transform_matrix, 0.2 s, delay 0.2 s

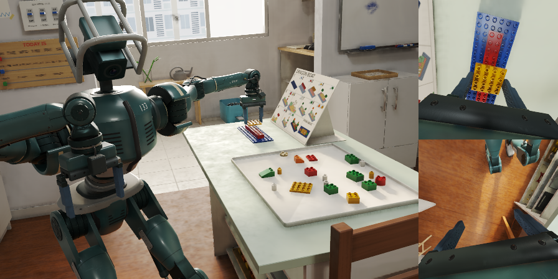R 343 -237 182, 0 0 -100, 0 100 0, 110. L -56 774 67, 1 -1 -100, -55 -84 0, 63. Base. Camera 1091 -579 558, -70 65 -31, 69 72 -7
right matrix: -1.000 0.000 0.000 0.343 0.000 1.000 0.000 -0.237 0.000 0.000 -1.000 0.182; gripper: 0.110
left matrix: 0.837 -0.548 0.006 -0.056 -0.548 -0.837 -0.008 0.774 0.009 0.003 -1.000 0.067; gripper: 0.063
base: 0.000 0.000 0.000

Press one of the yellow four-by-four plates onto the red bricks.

right matrix: -1.000 0.000 0.000 0.342 0.000 1.000 0.000 -0.237 0.000 0.000 -1.000 0.182
left matrix: 0.844 -0.536 -0.003 -0.080 -0.536 -0.844 -0.001 0.793 -0.002 0.002 -1.000 0.053; gripper: 0.053
